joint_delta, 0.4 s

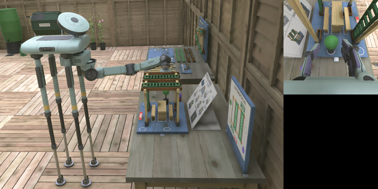R joints -31 83 63 69 70 84 51, 856 -167 146, 2 -72 -69, -100 -2 0, 65. Torso joints 615. Base. Camera 857 -2210 962, -9 92 -39, 100 8 -4

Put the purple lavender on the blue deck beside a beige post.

R482521501498526457425500 B500500500
